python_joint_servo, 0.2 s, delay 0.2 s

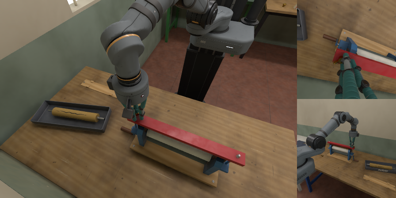R joints 24 -12 51 62 -22 80 80, 666 -154 224, 0 2 -100, -90 43 1, 16. Torso joints 826. Base. Camera 892 8 690, -54 -27 -80, -41 91 -2
arm.servo_j([0.421, -0.218, 0.890, 1.076, -0.378, 1.401, 1.403])
arm.gripper.move(0.016)
torso.move(0.826)
base.move(0.000, 0.000, 0.000)

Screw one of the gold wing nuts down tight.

arm.servo_j([0.421, -0.217, 0.890, 1.075, -0.378, 1.401, 1.407])
arm.gripper.move(0.001)
